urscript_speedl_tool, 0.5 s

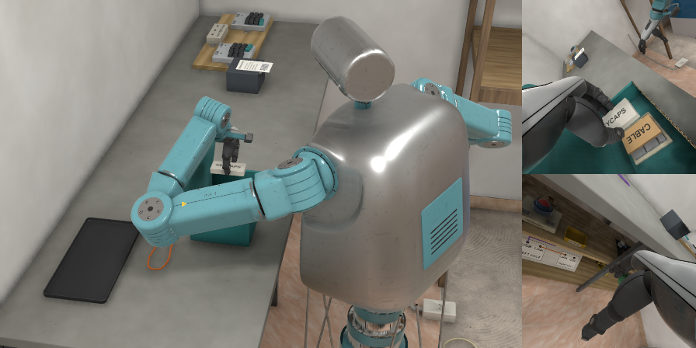R 274 1282 1939, 0 100 0, -77 0 64, 96, tips 15 -12 123, 21 106 124, 4 106 125. L -71 1041 1646, 0 100 -1, -18 -1 -98, 34, tips 15 -23 124, 21 -72 125, 4 -72 125. Base. Camera 2026, 0 54 84, 100 -1 0

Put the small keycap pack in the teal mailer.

speedl(in_tool([0.000, 0.000, 0.000, 0.00, 0.00, 0.00]), a=5) # right
rq_move(0) # right
set_thumb([0.000, 0.000, 0.000]) # right
set_index([0.000, 0.000, 0.000]) # right
set_middle([0.000, 0.000, 0.000]) # right
speedl(in_tool([0.001, -0.006, 0.075, -0.01, 0.00, 0.02]), a=5) # left
rq_move(205) # left
set_thumb([-0.002, -0.002, 0.000]) # left
set_index([0.000, 0.000, 0.000]) # left
set_middle([0.000, 0.000, 0.000]) # left
set_base([0.000, 0.000, 0.000])
